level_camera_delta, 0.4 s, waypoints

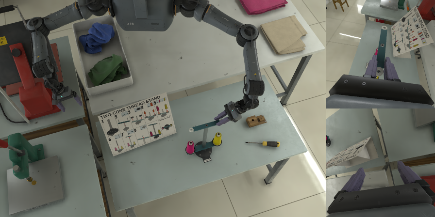R -575 1556 936, 27 94 -19, -95 23 -21, 94. L 222 1560 824, -74 64 -21, -28 -1 96, 23. Base. Camera 1899, -4 86 50, 100 4 0

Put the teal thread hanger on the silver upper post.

R500500500 L500500500500500499516
